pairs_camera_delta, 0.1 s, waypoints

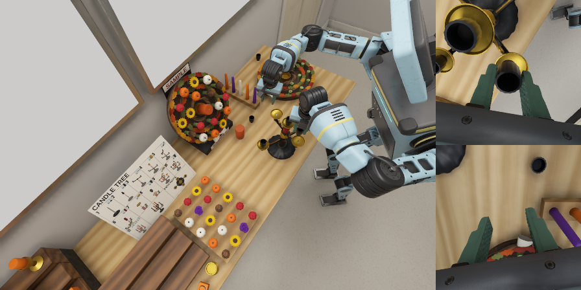R 256 -228 1148, 11 46 88, -91 -32 28, 44. L 348 -63 949, 11 46 88, 91 30 -27, 30. Base. Camera 1113, -11 -46 -88

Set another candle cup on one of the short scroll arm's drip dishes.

R: position x=+0 y=+1 z=+0 rotation rx=-0.3 ry=-0.1 rz=-0.1 | L: position x=+4 y=+25 z=+12 rotation rx=+0.2 ry=-0.5 rz=+0.0 grip=-29 | base forward=+0 left=+0 turn_left=+0.0
